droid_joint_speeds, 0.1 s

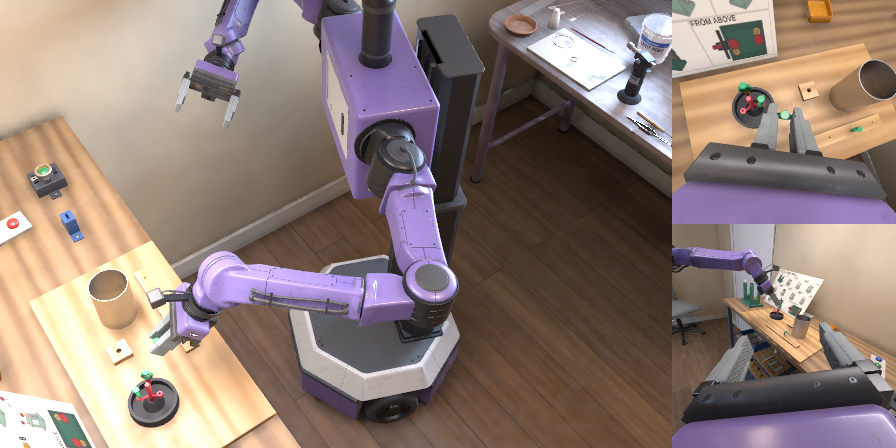R joints 109 73 68 140 40 -5 33, 412 -28 1109, 35 94 -7, 89 -30 35, 94. L joints 102 90 84 109 61 66 1, 558 450 1010, 65 -3 -76, -5 -100 -1, 21. Torso joints 720. Base. Camera 420 1201 2181, -15 -62 -77, -97 22 1

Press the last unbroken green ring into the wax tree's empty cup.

[0.01, 0.01, -0.01, 0.00, 0.00, -0.01, 0.01, 0.00, -0.02, -0.04, -0.11, -0.69, 0.89, -0.14, -1.40, 0.84, 0.000, 0.000, 0.000, 0.00]
